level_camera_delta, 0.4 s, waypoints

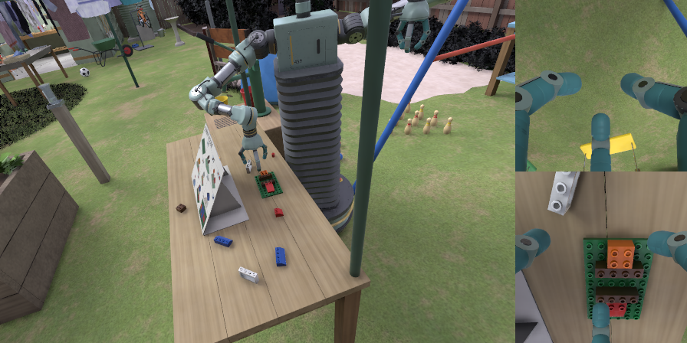R -124 719 1027, 0 100 0, 96 0 -29, 91, tips 0 -55 147, 45 26 147, -46 26 147. L 526 333 1099, 0 100 0, -45 0 89, 40, tips 0 28 147, 24 -14 147, -24 -14 147. Base. Camera 802, -10 60 79, 99 16 0

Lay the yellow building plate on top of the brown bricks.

R429480612502476500490t500504500i495497500m507497499 L500500500500500500501i501500501m500500500 B500500500
